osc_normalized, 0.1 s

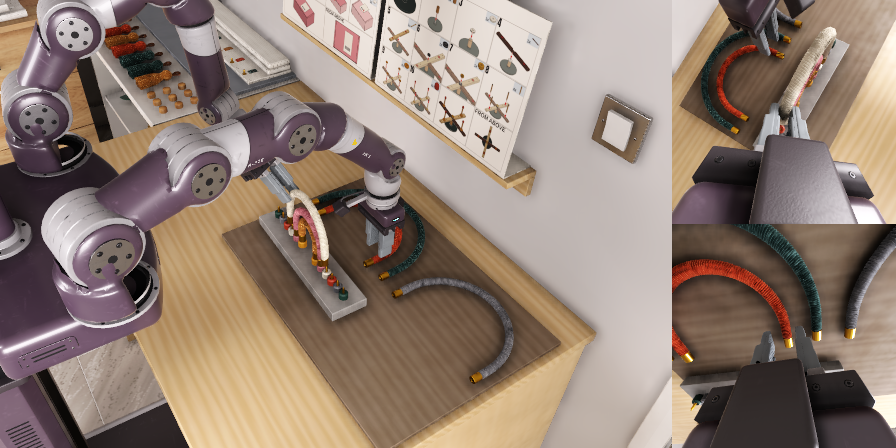R 591 -96 56, 1 0 -100, 4 -100 0, 32. L 454 42 154, 38 -51 -77, -91 -37 -20, 16. Base. Camera 36 -864 973, 37 64 -67, 86 -50 0

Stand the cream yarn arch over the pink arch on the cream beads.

[0.000, 0.001, -0.002, 0.000, 0.000, 0.000, 0.32, 0.000, 0.000, 0.000, 0.000, 0.000, 0.000, 1.00, 0.000, 0.000, 0.000]
